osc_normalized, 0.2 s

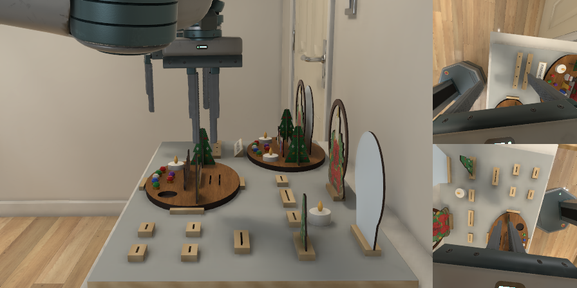R 557 -275 150, 0 0 -100, -91 42 0, 18. L 649 122 136, 0 0 -100, 98 -17 0, 128. Camera 247 -1041 343, 39 89 -24, 92 -40 -2

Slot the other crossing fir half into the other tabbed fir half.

[0.072, -0.278, 0.009, 0.000, 0.000, 0.000, 0.72, 0.000, 0.000, 0.000, 0.000, 0.000, 0.000, -1.00]
